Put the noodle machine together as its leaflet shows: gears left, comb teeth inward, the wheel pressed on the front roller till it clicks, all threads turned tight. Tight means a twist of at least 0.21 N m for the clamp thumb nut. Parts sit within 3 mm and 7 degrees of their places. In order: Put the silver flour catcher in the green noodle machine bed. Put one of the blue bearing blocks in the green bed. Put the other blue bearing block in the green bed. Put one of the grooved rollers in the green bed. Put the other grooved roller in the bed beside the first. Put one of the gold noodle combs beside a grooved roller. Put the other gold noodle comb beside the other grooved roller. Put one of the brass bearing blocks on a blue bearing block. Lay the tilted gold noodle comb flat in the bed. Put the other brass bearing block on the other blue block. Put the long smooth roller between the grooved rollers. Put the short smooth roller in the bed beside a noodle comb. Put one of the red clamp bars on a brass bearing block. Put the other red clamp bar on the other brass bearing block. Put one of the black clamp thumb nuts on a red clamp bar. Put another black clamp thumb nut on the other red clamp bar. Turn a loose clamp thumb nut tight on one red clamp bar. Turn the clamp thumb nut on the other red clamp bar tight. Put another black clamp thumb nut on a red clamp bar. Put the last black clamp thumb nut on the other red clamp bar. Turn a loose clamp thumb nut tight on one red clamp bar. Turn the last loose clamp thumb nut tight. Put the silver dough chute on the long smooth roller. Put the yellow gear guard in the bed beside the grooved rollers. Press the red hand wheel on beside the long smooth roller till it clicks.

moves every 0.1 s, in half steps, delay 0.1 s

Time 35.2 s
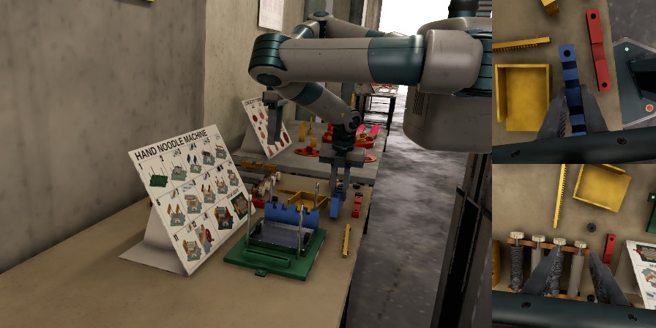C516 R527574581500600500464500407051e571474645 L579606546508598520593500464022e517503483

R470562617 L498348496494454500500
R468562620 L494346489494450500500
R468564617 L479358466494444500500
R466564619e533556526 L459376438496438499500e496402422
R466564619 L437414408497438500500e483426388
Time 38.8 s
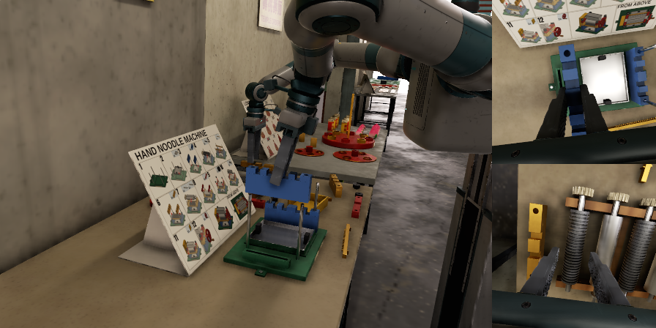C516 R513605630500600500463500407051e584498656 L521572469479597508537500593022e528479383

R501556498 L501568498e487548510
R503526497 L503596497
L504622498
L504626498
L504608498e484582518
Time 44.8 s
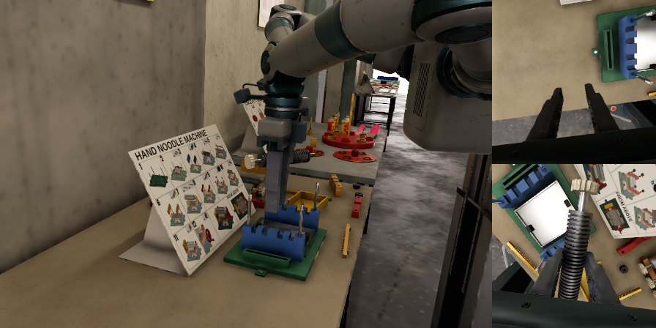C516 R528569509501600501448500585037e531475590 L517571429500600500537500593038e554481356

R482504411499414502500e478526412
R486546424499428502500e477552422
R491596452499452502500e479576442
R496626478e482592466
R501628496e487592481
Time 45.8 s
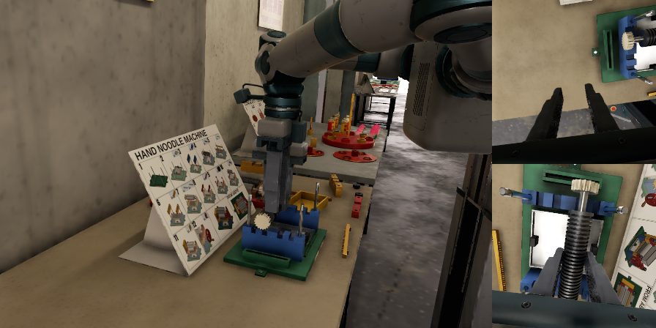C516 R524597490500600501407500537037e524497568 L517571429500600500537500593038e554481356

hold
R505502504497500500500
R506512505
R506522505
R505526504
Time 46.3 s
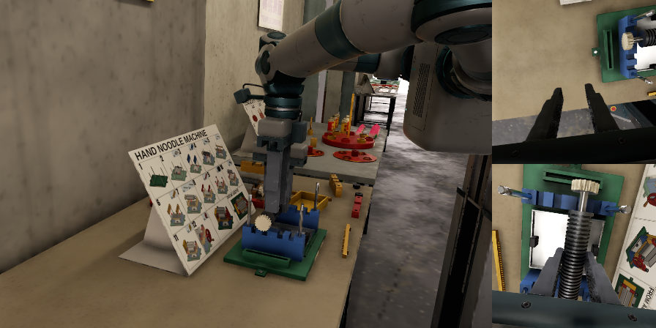C516 R524598490500600500407500537036e524498569 L518571429500600500537500593038e554481356

R503528503
R504528501
hold
R503504503
hold
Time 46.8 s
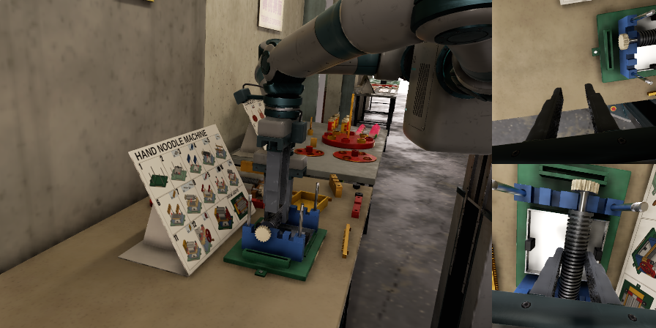C516 R525605490500600500407500537037e524503568 L517571429500600500537500593038e554481356

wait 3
R503496503
hold
hold
R502500504500500500510
R502500504500500500509
hold
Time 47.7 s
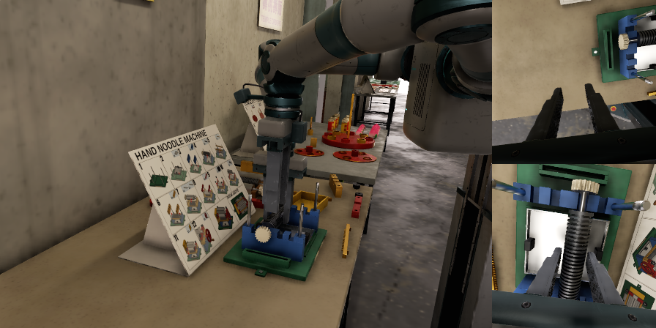C516 R525605490500600500407500537047e524503569 L518571429500600500537500593038e554481356

R503500503
R503488503
R504466501
R502440501
R503418500500504500500
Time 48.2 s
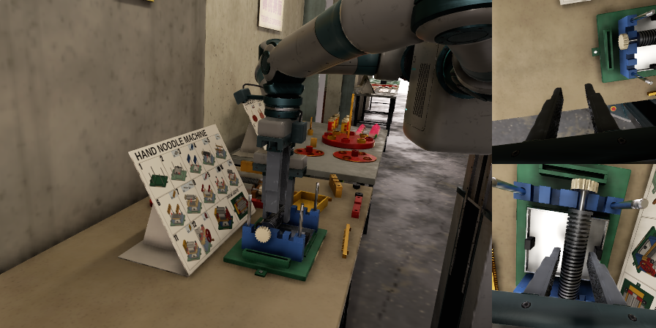C516 R525604491500600500407500537046e524502569 L518571429501600500537500593038e554481356

R502396501500506500500e504428511
R503376503500508500500
R503372503500508500500
R503386503500508500500
R504418501
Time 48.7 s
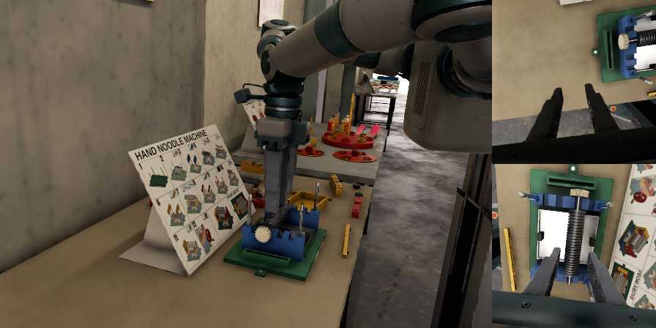C516 R525581491500600500409500541046e525487572 L518571429500600500537500593038e554480356

R502454501
hold
R502496501
hold
hold
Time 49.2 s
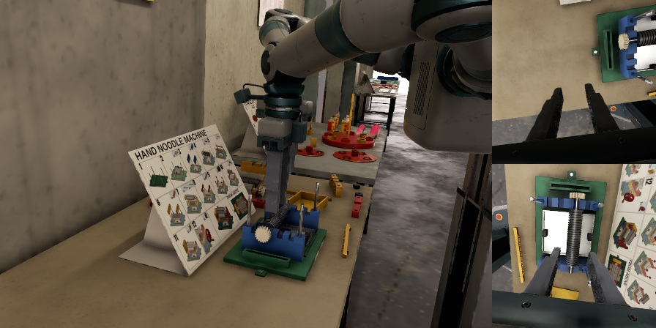C516 R525571491500600500410500543046e527480573 L518571429500600500537500593038e554480356

hold
B499501500
B493506501
B481515501
B468524502
B461530503
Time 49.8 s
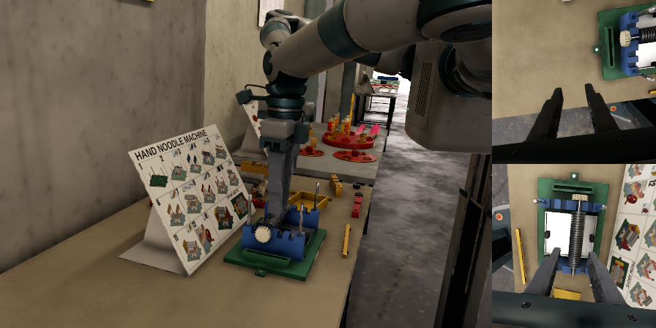C516 R527571488501600499409501542046e530480569 L520572426501600500537500593038e558481352

B459531503
B464527502
R493502508500502500500 B474520502
B488510501
hold
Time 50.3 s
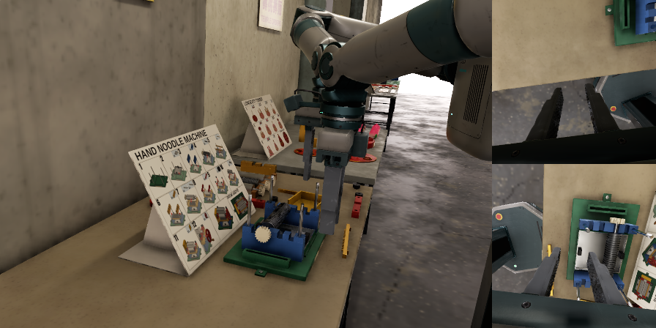C516 R546570468499600500409499542046e546480552 L540571406500600501536499593038e576480335

hold
hold
hold
hold
hold
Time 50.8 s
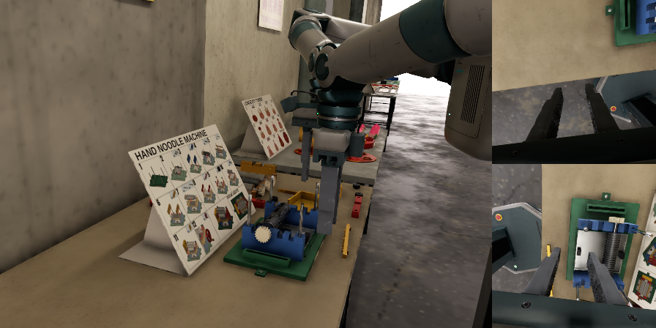C516 R545571469500600500409500542046e546480551 L538571408501600500536500593038e576480335

hold
hold
hold
hold
hold
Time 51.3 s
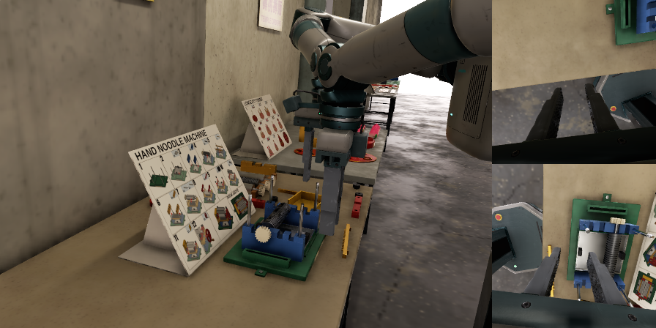C516 R545571469500600500409500542046e546480551 L539571407501600500536500593038e576480335

hold
R492502530500508500505
R480508562500518500500
R468512602500530500500
R463516626500538500500
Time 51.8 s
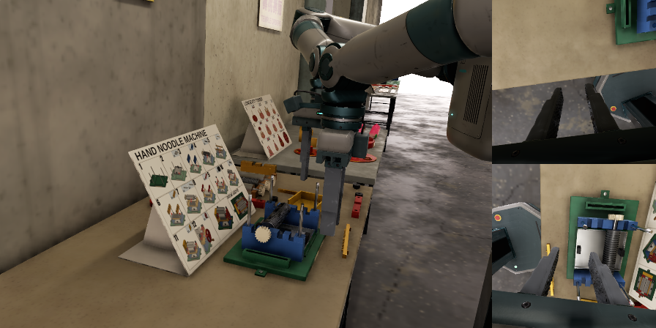C516 R544571473500600500411500546051e547481555 L539571407500600500536499593038e576480334

R458518641500542500500e530510621
R457518642500544500500e537510622
R455518644500544500500e543510616
R455518641500542500500e548510613
R455518644500542500500
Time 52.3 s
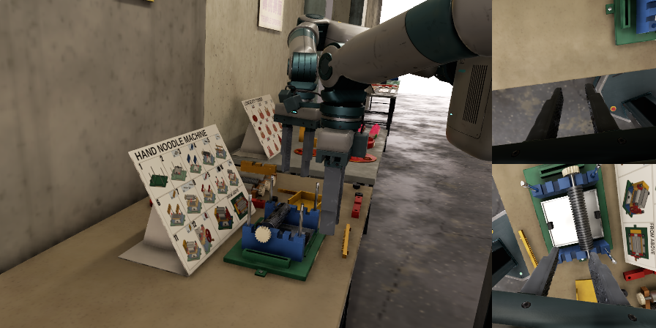C516 R534575501500600499429500571051e554483581 L539571407500600500536500593038e577481334

R455518644502542501500
R454518645503544500500
R455518644503544500500
R455518644500544500500e552518574
R455518644500544500500e549514563
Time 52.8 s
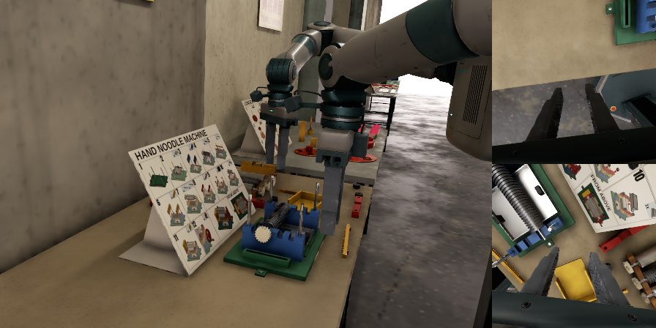C516 R524580533500600500456500590051e566486603 L539571407500600500536500593038e577481334

R455518644502544501500
R455518644502542501500
R455518644502542501500
R452518644502542501500
R454518642502544501500e522522524
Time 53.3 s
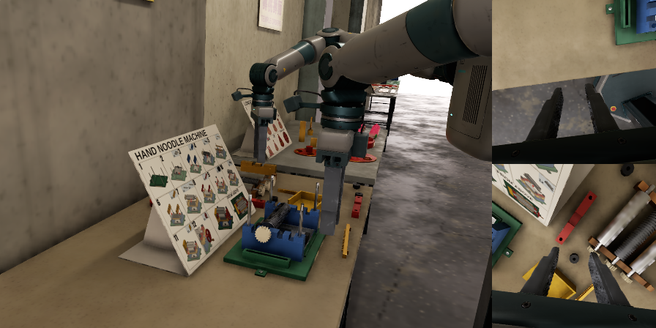C516 R514584564500600499487501599051e576490616 L539571407500600500536500593038e577481334

R455520641502544501500e517518517
R456532637502546501500
R461548625502546501500
R473566590502542501500
R484572552502536501500
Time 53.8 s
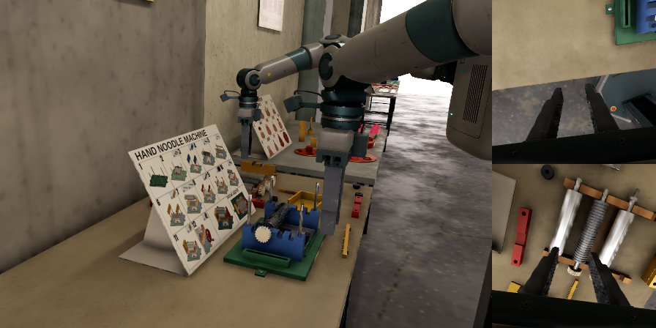C516 R504591594501600499521500598051e580496620 L539571407500600500536500593038e577480334

R493552520502522501500
R498526506
hold
R503498497502500501500
hold
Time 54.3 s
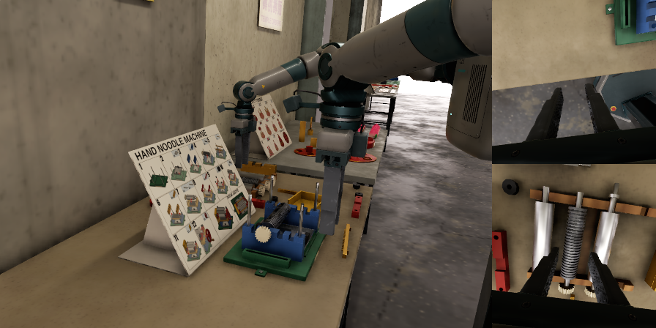C516 R501601601500600500537500593051e579502619 L539571407500600500536500593038e577480334

hold
R498532499
R497564497
R500588497
R498584499
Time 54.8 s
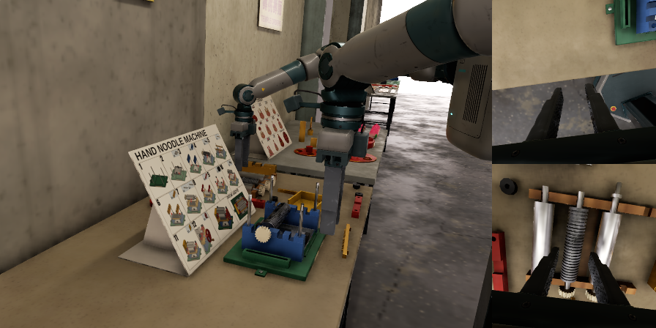C516 R501605601500600500537500593051e578504618 L539571407500600500536500593038e577480334

R501558498
hold
hold
hold
hold
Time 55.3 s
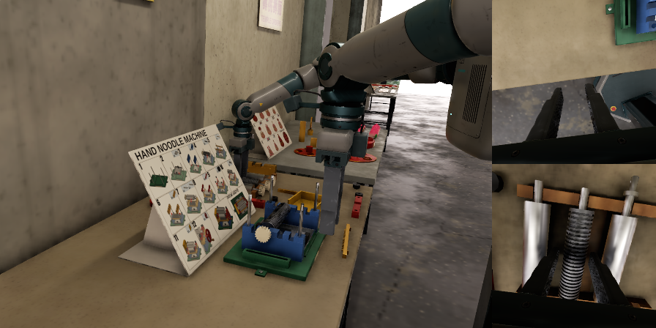C516 R501617600500600500537500593051e576511615 L539571407500600500536500593038e577480334

R502498501500500500460
R502498501500500500460e492498493
R503498500500500500464
hold
R503494500
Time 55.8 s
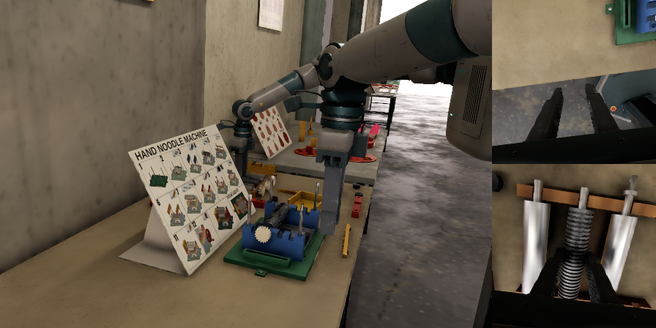C516 R501617600500600500537500593036e576511615 L539571407500600500536500593038e577481334

R503476500
R504450498
R509416489500504503500
R521396473502512507500
R540406445504524514500
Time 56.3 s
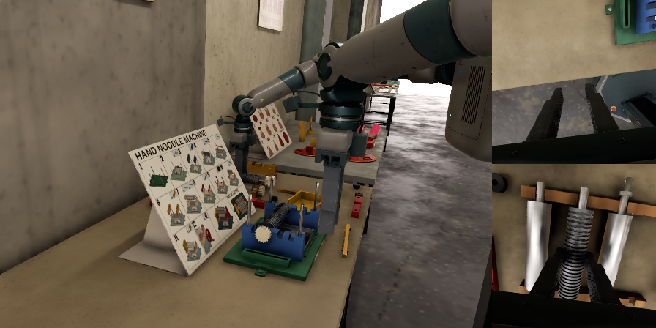C516 R501611600500600500537500593036e577507617 L539571407501600500536500593038e577481334

R562430419504536517500
R580450395503544521500
R586458384500550524500e532492525
R585460377499552526500e519502514
R582460375498554527500e498506499 Le495498503
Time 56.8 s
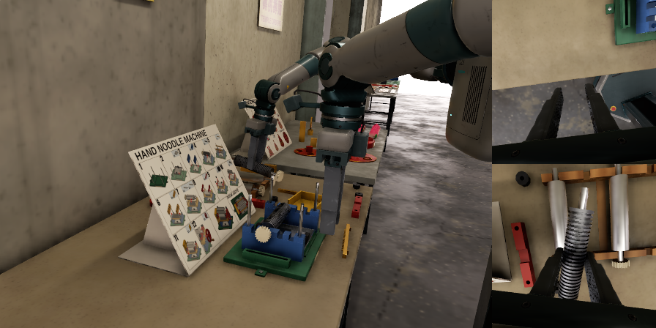C516 R514597583486599506560503580036e587496625 L539571407501600500536500593038e577481334

R574460371495554530500e474504481
R567456365494554532500e449508458
R558460360491554532500e426520436
R549458357488552532500e409524416
R539458354487552534500e396522391
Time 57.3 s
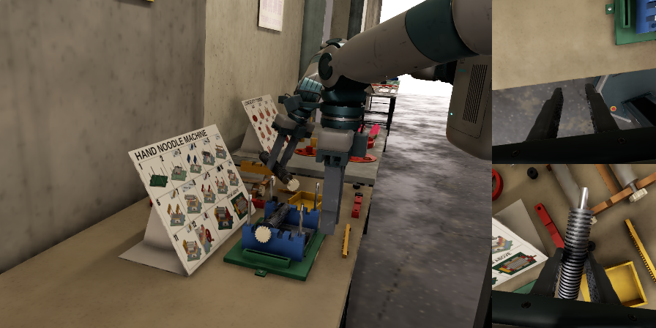C516 R529589555467594514584522549037e581498620 L539571407501600500536500593038e577481334

R532458353486550535500e386518362
R523458351483550535500e389526344
R512456349481548537500e396520326
R504456348480546536500e405482304
R499460348479542537500e420436283
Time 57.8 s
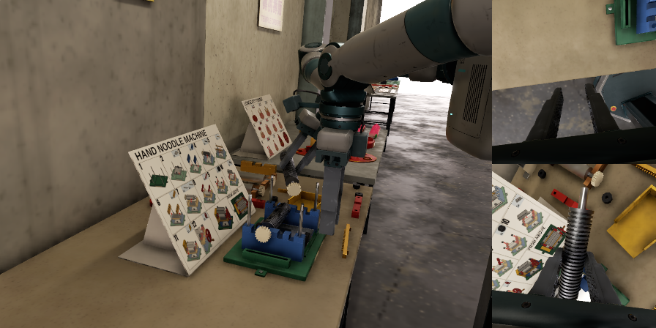C516 R535580523451585520587548512037e557504591 L539571407500600500536500593038e576480334

R495466350479540537500e442414270
R495480356479538537500e466414270
R496528388482530530500e485474313
R499580431487518521500e494536376
R501612472e495578438
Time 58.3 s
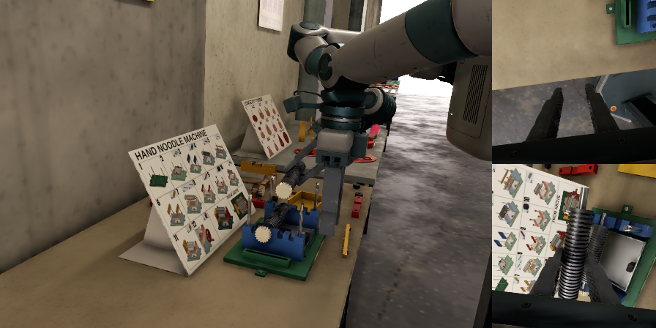C516 R533576491436573526570569479037e544491543 L539571407500600500536500593038e576480334

R502608494
R505572504
R506534502
hold
R504498501
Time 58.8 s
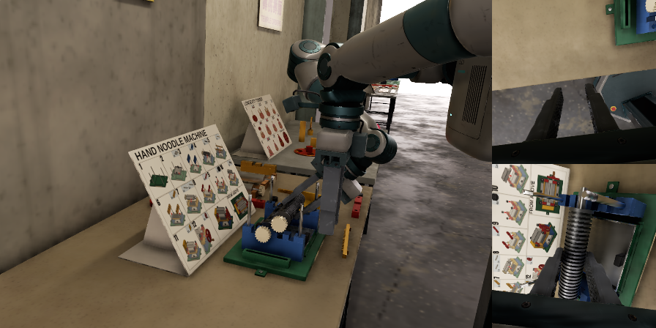C516 R533596487434571526566571475037e544504534 L539571407501600500536500593038e576481335

hold
R502496504499500502500
hold
R504498501
R507504501
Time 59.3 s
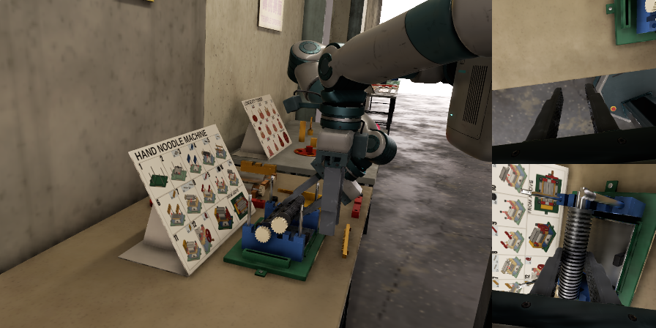C516 R533596487435571526566570474037e544505534 L539571407500600500536500593038e576481334

R508514499500502503500
R507520501
R506526502
R503526503
R504524501
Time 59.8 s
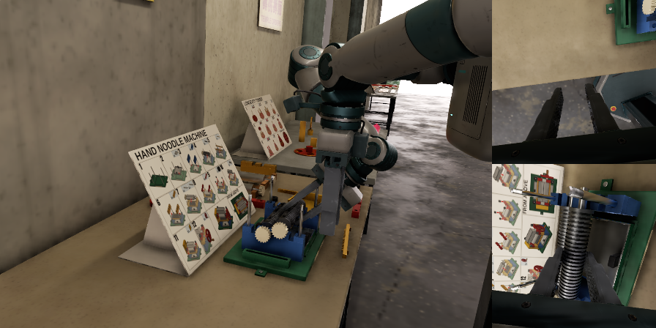C516 R533600487434570527565571474037e544508533 L539571407500600500536500593038e576481334

hold
R506504500
hold
hold
R504498501497500500510
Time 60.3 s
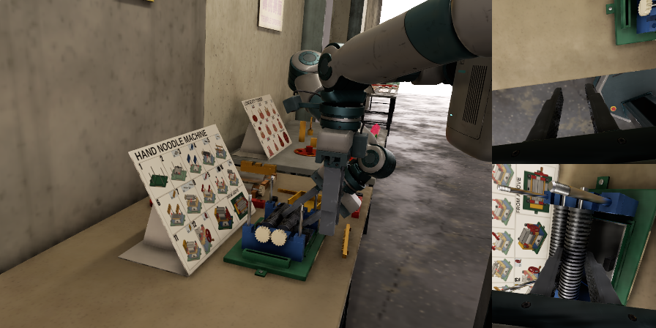C516 R533604487434570526566571474037e545511533 L539571407500600500536500593038e576481334

R504498501497500500509
hold
hold
R507492501500502500500
R518472494
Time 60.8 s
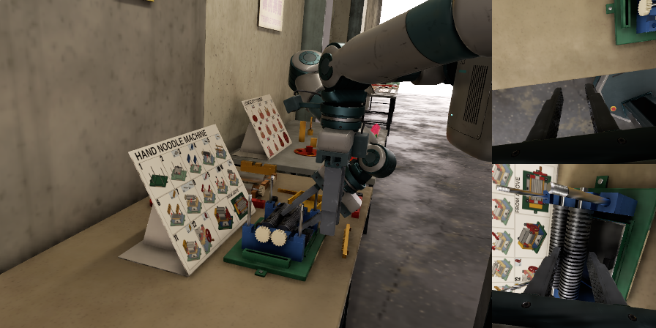C516 R533604487434571525566571474046e545511533 L539571407500600500536500593038e576481334

R526444491493506499500
R522408493483516496500
R514380499472526492500e495410546 Le497500503
R509364502467534490500e500380552
R511362515462540489500e505388573
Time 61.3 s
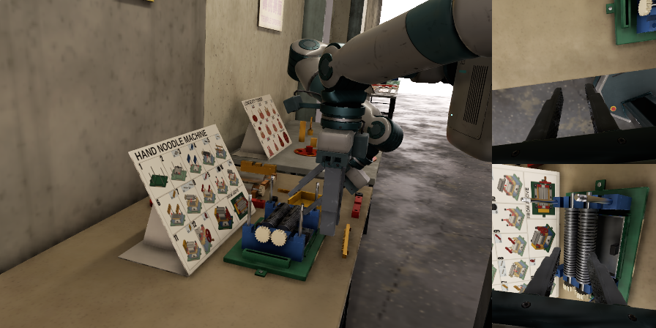C516 R537588485439575524564565459046e544503537 L539571407501600500536500593038e576481334

R516374540456548486500e513416614
R521406574455554485500
R525458609458554485500
R530508631463550484500
R530540640469548484500e556552680
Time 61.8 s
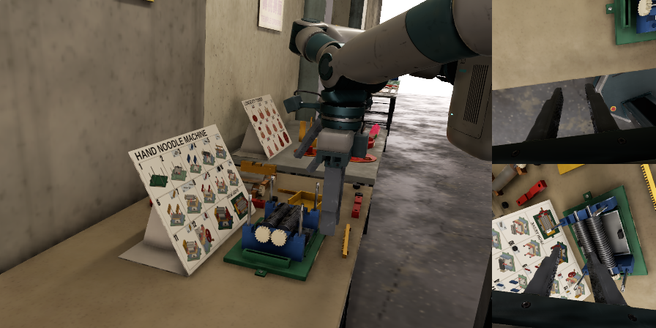C516 R541568498455588517548540422046e547487562 L539571407500600500536499593038e576480335

R530554640473544485500e571556675
R530556637476544485500e585552668
R531556635479544485500e600564666 Le497498500
R531556635479544485500e615558657
R533558637480544483500
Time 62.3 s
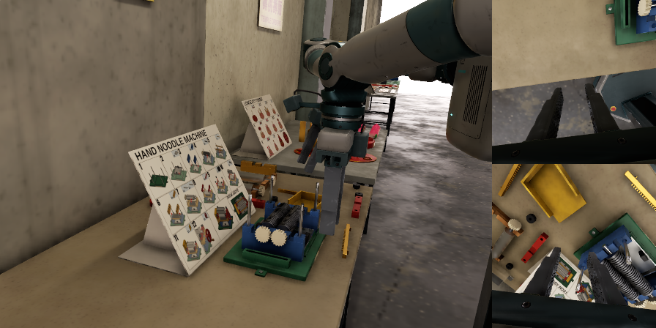C516 R546579528471595511521518404046e563499601 L539571407500600500536499593038e577480334

R531558638482544484500
R530556637483544483500
R530554637485546484500e635516598
R528554635486546483500
R530554634487546481500
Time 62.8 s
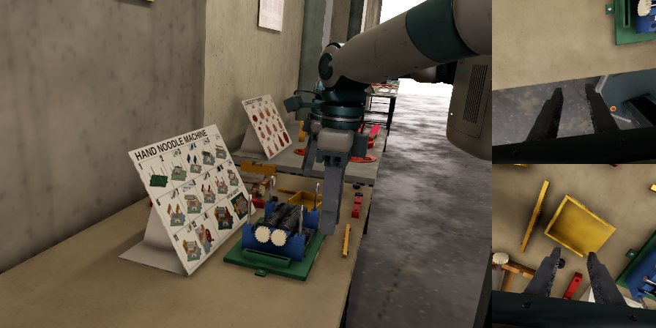C516 R553592558486599505488504401046e592507629 L539571407500600500536500593038e577480334

R528552627489542482500
R524542610492536485500
R519532582495528488500
R510516546
R506506518
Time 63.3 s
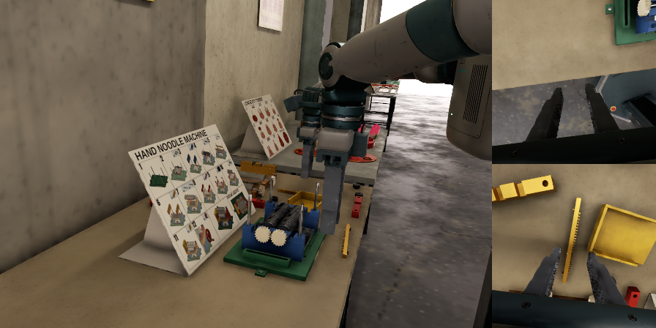C516 R558602582499600500462499408046e615509640 L539571407500600500536500593038e576480334

hold
hold
hold
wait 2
R501498496
hold
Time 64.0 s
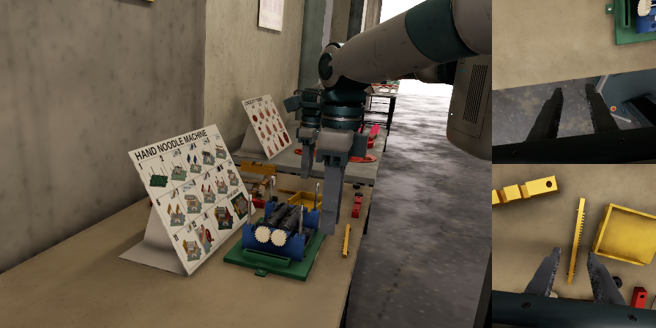C516 R558602583500600500460500408046e616509641 L539571407500600500536500593038e576480334

hold
hold
R503522500500502500484
R501544498
R501562498e479520490
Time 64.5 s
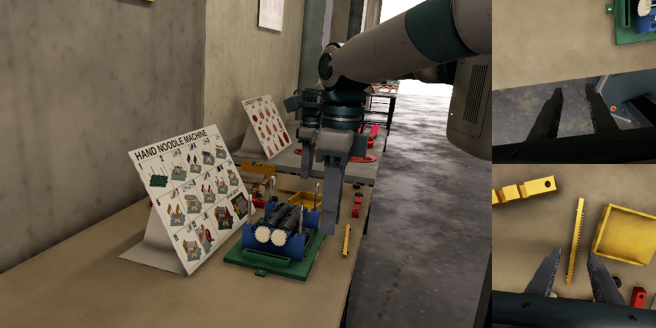C516 R558603583500600500460500408040e615510640 L539571407500600500536500593038e576480334

R501564498
R501560498
R501552498
R503534500
hold
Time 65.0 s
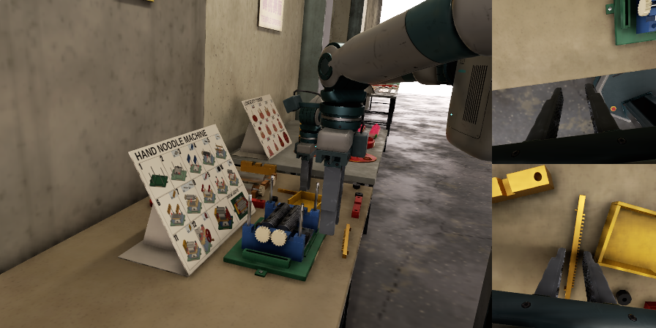C516 R558617583500600500460500409030e612515638 L539571407500600500536500593038e576481334

hold
hold
hold
R500498500500500500470
hold
hold
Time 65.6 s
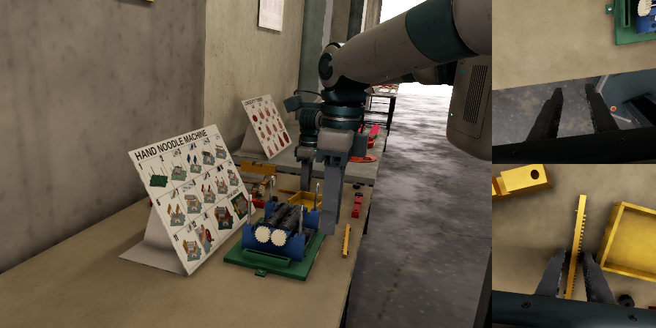C516 R558619583500600500460500409018e612516638 L539571407500600500536500593038e576481334

hold
R501482498
R501450498
R501420490502486501500
R499402473502462501500
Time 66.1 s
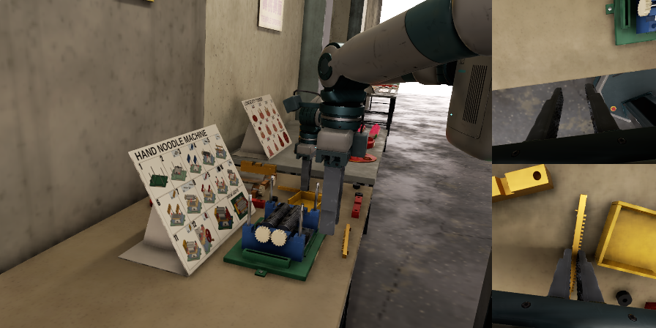C516 R558614583500600500460500408009e612515639 L539571407501600500536500593038e576481334

R494410455502438501500e476466495
R491432440502420501500e455470485
R489454433502410501500e443476477
R489466430503404503500
R489468430503404503500
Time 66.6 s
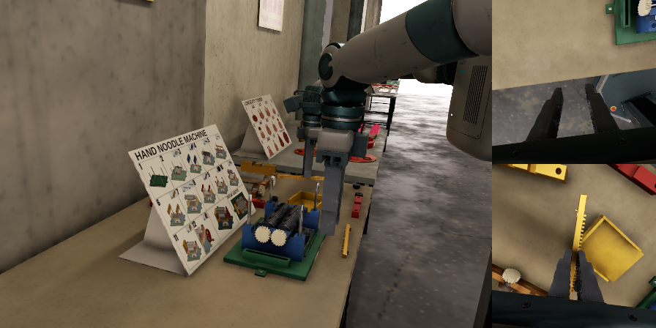C516 R556599572498600501511501401009e607508637 L539571407501600500536500593038e576481334

R491470431503404503500
R489468430503404503500
R489468430503404503500e435478459
R489470430504404501500
R489470430504404501500
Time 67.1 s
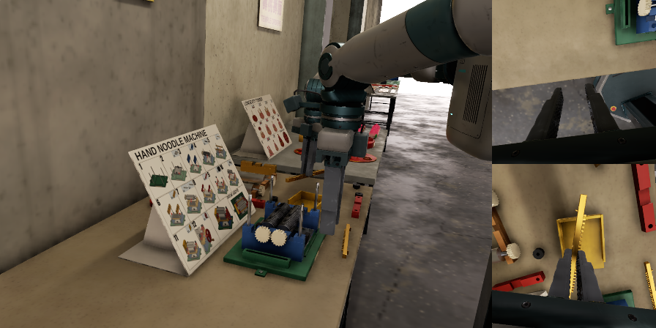C516 R553593556495600502575504434009e594505630 L539571407500600500536500593038e576480334

R492470430504404501500
R491468431506404502500e435476449
R491468431507404501500e436472445
R491468431507404501500e437468441
R491468431507404501500e440466438
